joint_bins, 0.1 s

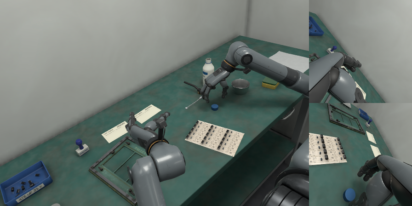R joints 39 51 -18 112 79 -85 -10, 567 -158 969, -1 1 -100, 51 86 0, 58, tips 17 9 124, 27 84 125, 6 84 125, -13 40 66. L joints -3 52 28 132 -118 53 -79, 518 231 1131, 59 -80 -12, -78 -60 17, 96, tips 17 13 122, 29 -106 124, 6 -107 125, -18 -107 121. Torso joints 574. Camera 16 528 1607, 68 -44 -59, -62 -77 -14

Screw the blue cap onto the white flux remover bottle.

128 128 128 128 128 128 128 156 128 128 128 128 128 128 128 128 128 128 128 128 128 128 128 128 128 128 128 255 128 128 128 128 128 128 128 128 128 128 128 128 128
